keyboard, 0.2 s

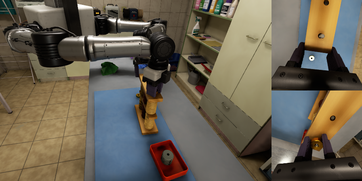R 87 323 458, 0 100 0, 65 0 76, 27. L 58 346 621, 9 87 -49, -98 0 -18, 57. Camera 553, 3 58 81, 100 -5 0

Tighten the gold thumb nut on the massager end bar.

R> x27
